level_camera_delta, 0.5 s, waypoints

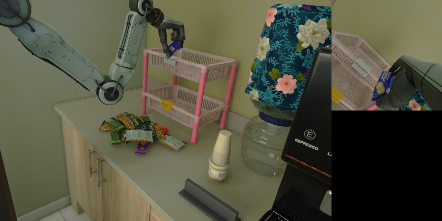R 57 171 1076, 36 92 16, 63 -37 68, 47, tips 19 8 149, 20 94 149, 8 54 76, -13 51 68. Base. Camera 632, 3 40 91, 100 -8 0

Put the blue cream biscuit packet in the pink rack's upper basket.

R667486607480506517485t501511500i501490499m500500500r500499500 B500500500
